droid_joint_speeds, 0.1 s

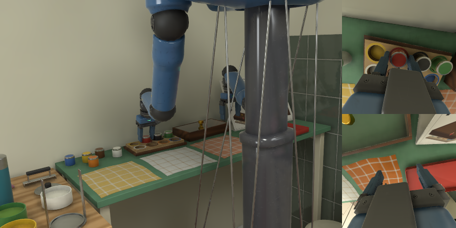R joints 23 14 102 0 -115 -23, 472 -384 110, 1 0 -100, 0 -100 0, 94. L joints -19 26 71 -4 -82 17, 619 43 48, 26 -1 -97, -4 -100 0, 52. Torso joints 770. Base. Camera -848 817 537, 82 -52 -22, -54 -84 -6

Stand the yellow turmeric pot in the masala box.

[0.00, 0.00, 0.00, 0.00, 0.00, 0.00, 0.00, 0.00, -0.02, 0.33, 0.00, -0.31, -0.02, 0.45, 0.000, 0.000, 0.000, 0.00]
